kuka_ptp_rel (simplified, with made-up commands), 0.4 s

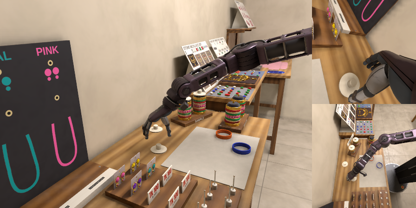R joints 75 16 -101 51 75 -34 21, 658 -44 64, -1 0 -100, 91 42 0, 73, tips 13 -3 105, 18 83 105, 3 82 105, -11 83 103, -24 83 88. Torso joints 674. Base. Camera 388 688 454, 33 -89 -32, -94 -34 -4

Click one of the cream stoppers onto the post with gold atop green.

PTP_REL {A1 -0.53, A2 -0.52, A3 0.06, A4 -1.03, A5 0.20, A6 0.39, A7 -0.57}
GRIP(70.2)
SET_thumb({thumb_x 0.0, thumb_y 5.5, thumb_z 0.0})
SET_index({index_x 0.0, index_y -6.0, index_z 0.0})
SET_middle({middle_x 0.0, middle_y -5.7, middle_z 0.0})
SET_ring({ring_x 0.0, ring_y -5.1, ring_z -0.5})
SET_little({little_x 0.2, little_y -4.8, little_z 1.6})
